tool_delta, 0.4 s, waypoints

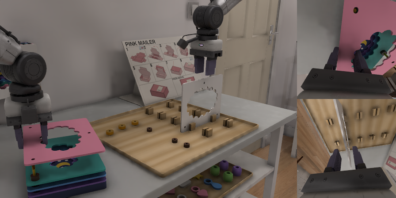R 190 198 974, 0 100 0, -67 0 74, 34. L -274 297 636, 0 100 0, 92 0 38, 41. Base. Camera 400, 0 29 96, 100 0 0

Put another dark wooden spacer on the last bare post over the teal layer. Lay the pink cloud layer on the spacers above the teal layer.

R500500500500500500500 L500499506499500501490 B500500500
